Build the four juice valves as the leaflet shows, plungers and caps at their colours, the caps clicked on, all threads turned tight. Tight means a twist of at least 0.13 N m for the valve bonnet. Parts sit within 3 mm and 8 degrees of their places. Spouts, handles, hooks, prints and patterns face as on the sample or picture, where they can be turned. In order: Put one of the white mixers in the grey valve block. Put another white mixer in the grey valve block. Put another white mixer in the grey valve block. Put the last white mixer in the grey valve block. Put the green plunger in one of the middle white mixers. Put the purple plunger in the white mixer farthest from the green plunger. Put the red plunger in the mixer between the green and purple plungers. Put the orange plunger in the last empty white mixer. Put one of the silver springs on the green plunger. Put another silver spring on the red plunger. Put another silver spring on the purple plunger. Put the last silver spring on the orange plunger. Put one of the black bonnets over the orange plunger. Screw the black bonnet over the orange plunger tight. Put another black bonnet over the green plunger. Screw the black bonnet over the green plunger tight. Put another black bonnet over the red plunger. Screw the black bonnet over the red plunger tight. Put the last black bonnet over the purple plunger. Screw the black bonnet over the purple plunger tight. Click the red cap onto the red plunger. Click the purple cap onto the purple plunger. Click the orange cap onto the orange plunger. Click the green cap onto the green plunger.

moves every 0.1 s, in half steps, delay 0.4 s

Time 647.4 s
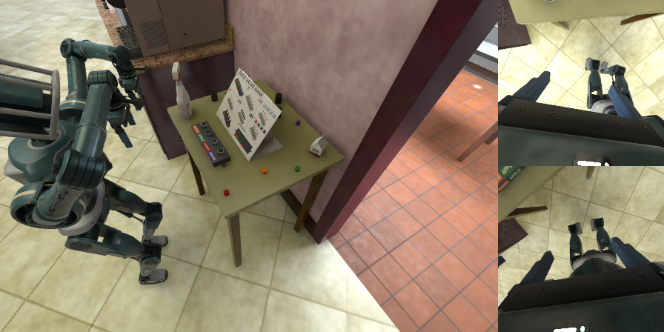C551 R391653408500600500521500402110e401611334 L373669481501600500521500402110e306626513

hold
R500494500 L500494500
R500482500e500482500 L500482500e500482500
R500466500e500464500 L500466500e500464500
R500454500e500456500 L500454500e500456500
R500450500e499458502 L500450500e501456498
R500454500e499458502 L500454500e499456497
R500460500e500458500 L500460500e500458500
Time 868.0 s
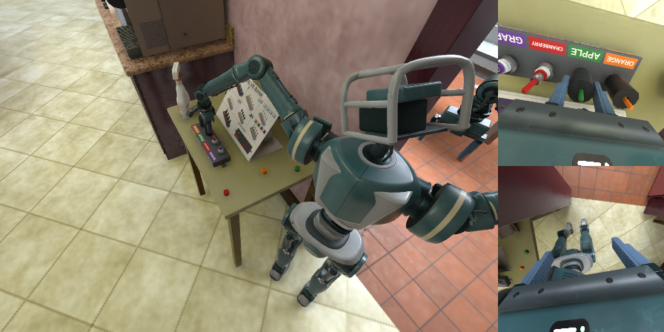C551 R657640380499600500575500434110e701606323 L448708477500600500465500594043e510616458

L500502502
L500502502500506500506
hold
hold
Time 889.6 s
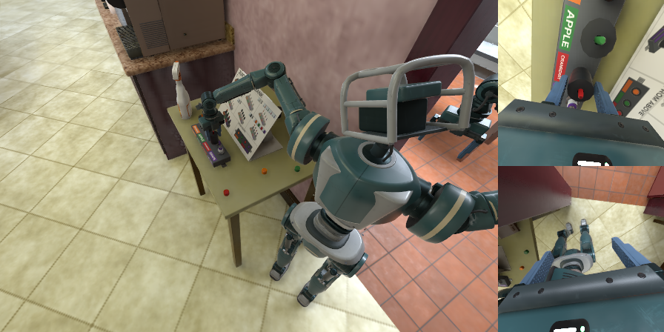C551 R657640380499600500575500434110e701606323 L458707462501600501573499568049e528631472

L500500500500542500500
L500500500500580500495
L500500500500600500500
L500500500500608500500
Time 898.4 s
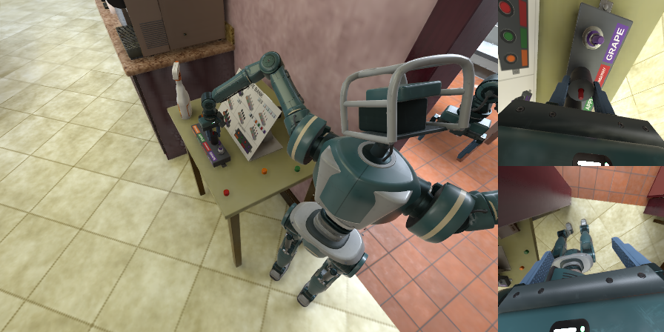C551 R657640381499600499575500434110e701606323 L457708462500600501405501469041e522616465

L503502497500608500500
L503502497500608500500
L502502499500606498500
L504502499500594498504
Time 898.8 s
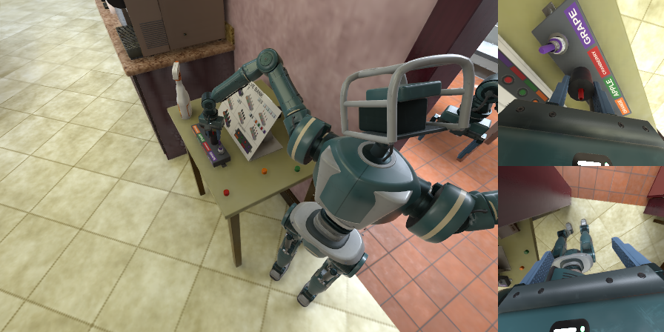C551 R657640381499600499575500434110e701606323 L457708462500600501408500540041e520612462

L506502501500576500500
L504502499500546500500
L502502499500522500500
hold
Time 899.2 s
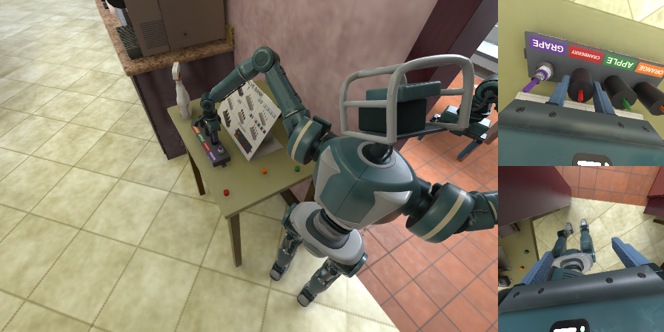C551 R656640380500600500575500434110e701606323 L457708461501600501462499592042e516608457

hold
hold
hold
L502502499500506500511
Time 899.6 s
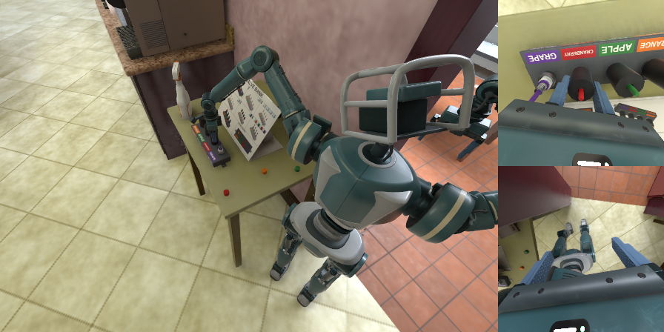C551 R657640380499600500575500434110e701606323 L457708461500600501486499599042e515606455

hold
hold
hold
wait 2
L501480502500498500500
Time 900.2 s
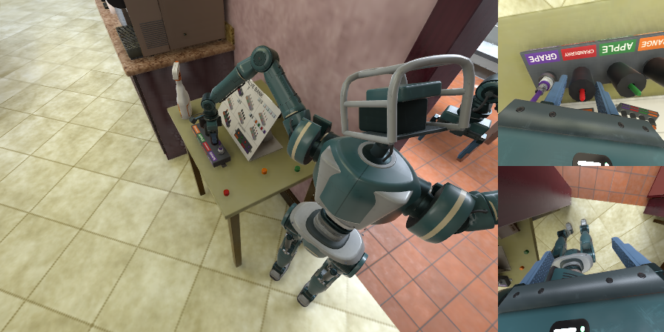C551 R657640380499600500575500434110e701606323 L458709461500600501487499599053e515606455

L503458505500494500500
L514434512500480500500
L525420523500464500500
L537414534498448500500
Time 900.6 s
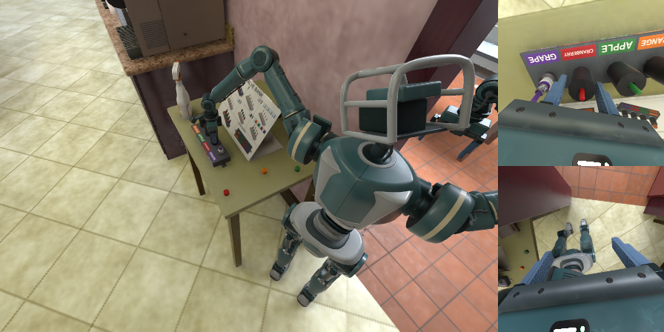C551 R657640380499600500575500434110e701606323 L458708461501600501488499599053e515605455

L547418543498434500500
L552424548500426500500
L555430551500420498500
L559434554500414498500
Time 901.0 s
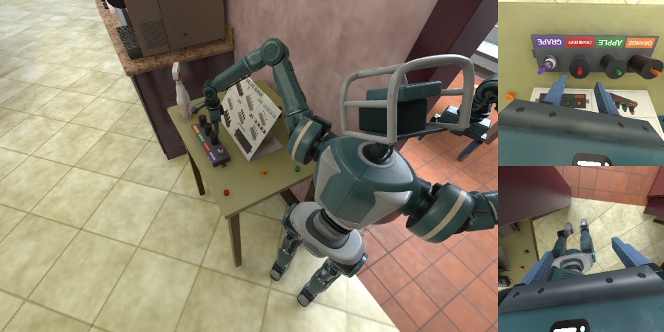C551 R657640380500600500575500434110e701606323 L463690466500600500463500593053e528599456

L560436556500412500500
L562438559500410500500
L564442559500408500500
L566446560500408500500
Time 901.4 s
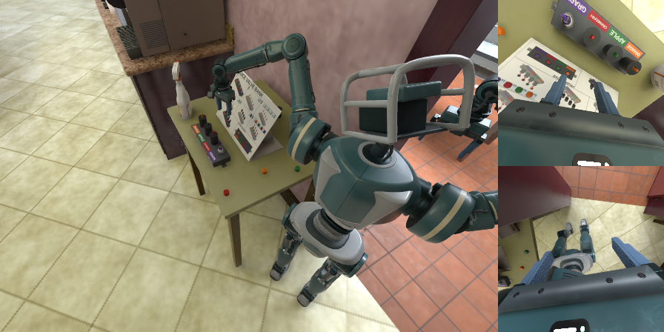C551 R657640380500600500575500434110e701606323 L474676475501600500422500562053e541598460

L567450562500408500500
L568458564500406498500
L572466565500404498500
L574478568500404500500
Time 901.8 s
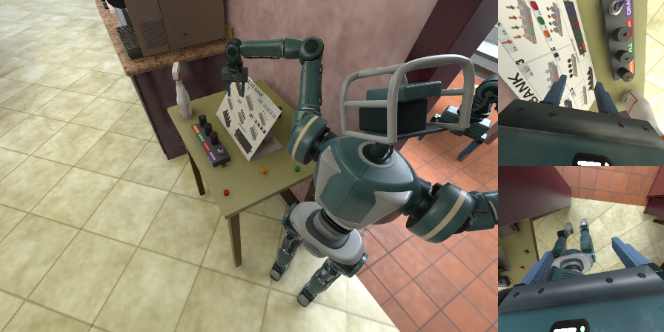C551 R657640380500600500575500434110e701606323 L488662488500600500400500498053e557603463

L576494568500406500500
L578514567500412500500
L578530561500418500500
L574548549500428498500
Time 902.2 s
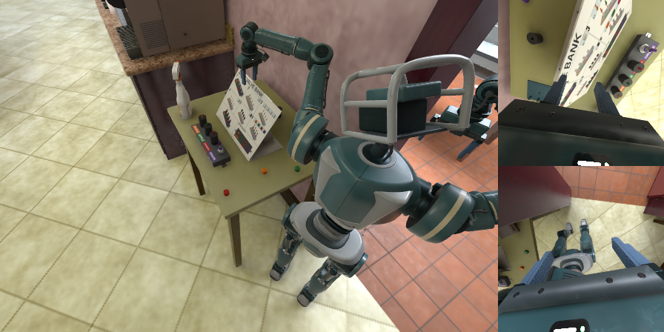C551 R657640380500600500575500434110e701606323 L504653502500600500426500433053e567609465

L568564540502436499500
L564574532502446500500
L560580525500456500500
L553584519500462500500
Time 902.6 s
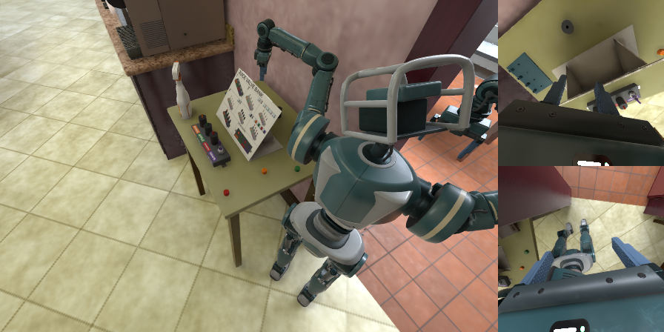C551 R657640381500600500575500434110e701606323 L521657516500600499481499402053e575618468

L548588516500468500500
L542588515500474500500
L534588511500478500500
L527588509500484498500
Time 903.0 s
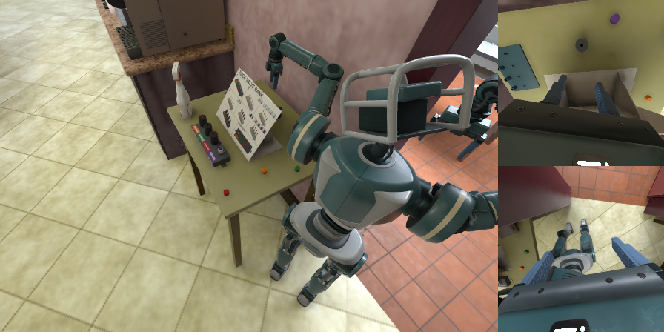C551 R657640380499600500575500434110e701606323 L537677523500600500522500402053e585632467

L517584506500488498500
L510566502500492500500
L504546501
L502522500
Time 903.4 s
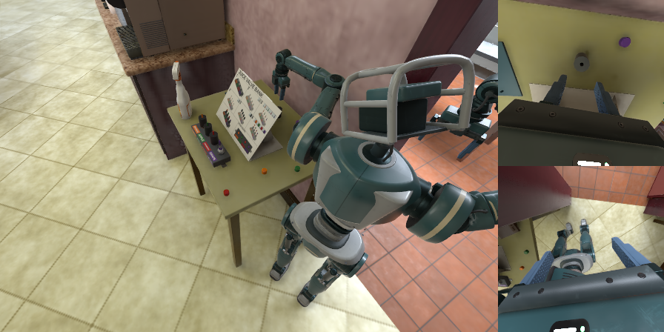C551 R657640380499600500575500434110e701606323 L544694526500600499537499407053e589640467

hold
hold
hold
L500500500
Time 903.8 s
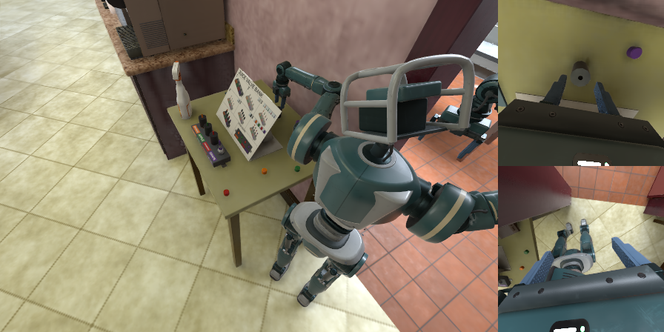C551 R657640381499600500575500434110e701606323 L546707527501600499541499409053e590648466

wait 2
L500516500
L500530500
L498540500
L498542500
L500538500
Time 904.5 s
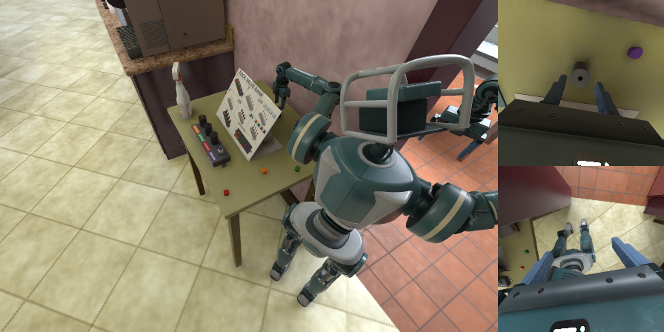C551 R657640380499600500575500434110e701606323 L546708527501600500541499409053e590648466

L500530500
L500516500
hold
hold
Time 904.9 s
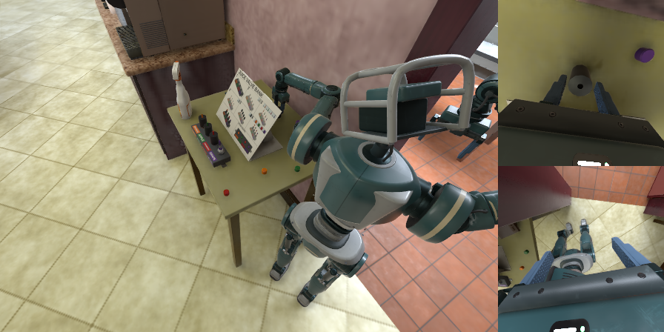C551 R657640380499600500575500434110e701606323 L546717527501600499541499409053e589653467

L500500500502500500486
hold
L500500500500500500500
hold
hold
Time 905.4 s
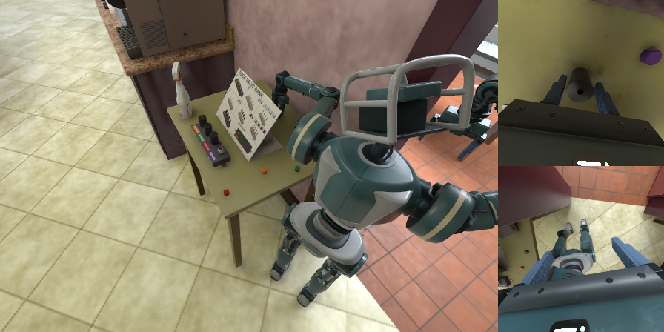C551 R657640380499600500575500434110e701606323 L546719527501600499541499409053e589654467

L500500500500500500495
hold
hold
L498480500500496500500
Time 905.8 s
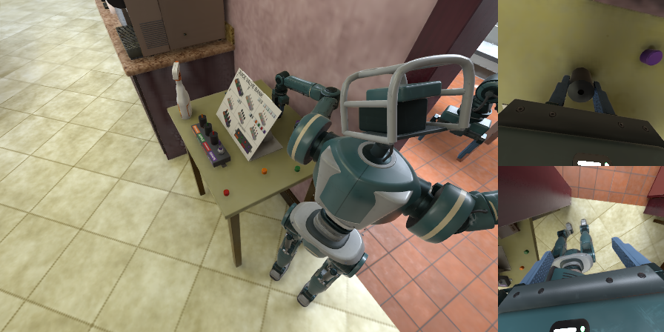C551 R657640380499600500575500434110e701606323 L546719527501600500541500409042e589654466

L497458497500490500500
L494432490500472500500
L489412485500452500500
L486402480498440500500
L485400478498436500500
L483398477500434500500
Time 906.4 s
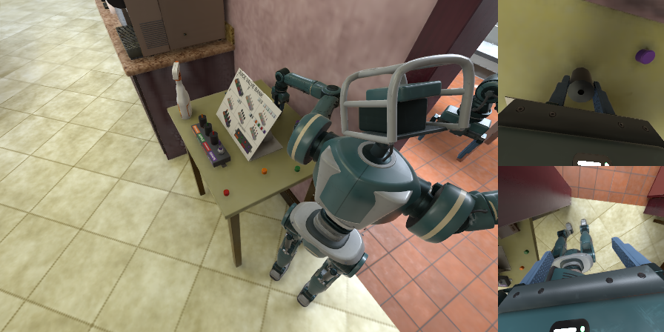C551 R657640381499600500575500434110e701606323 L545713526501600500547500412042e590652466

L483398477500436500500
L480402474498444500500
L474404471498452500500
L469406468500462500500e485444494
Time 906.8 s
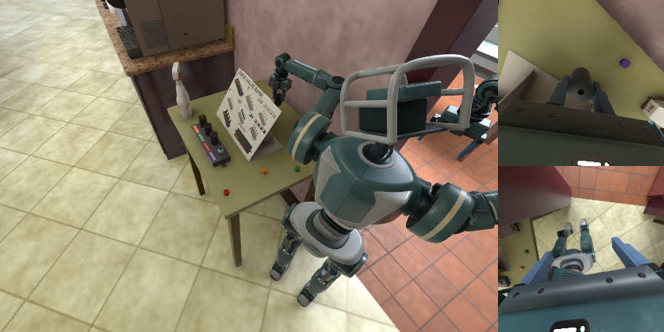C551 R657640381500600499575500434110e701606323 L542691522500600500581500442042e591641465

L466410465500476500500e483432487
L459416459500492500500e477424484
L452420453500508500500e474424479
L447426450500524500500e469434482
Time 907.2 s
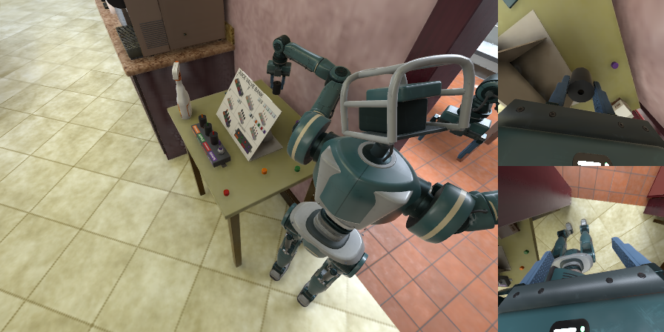C551 R657640381499600499575500434110e701606323 L537669515500600500598500479042e590630464

L442436444500534502500e469446484
L435452438498528501500
L430470433
L429492431500486500500
